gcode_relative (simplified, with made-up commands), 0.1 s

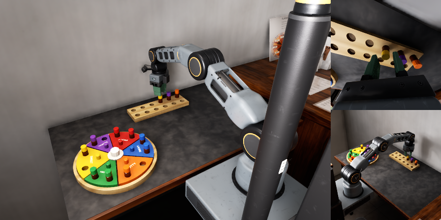R 678 13 82, 0 0 -100, 51 -86 0, 34. Base. Camera -251 493 621, 74 -41 -53, -50 -87 -3

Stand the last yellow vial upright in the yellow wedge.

G91 G1 X0.0 Y0.0 Z-6.7
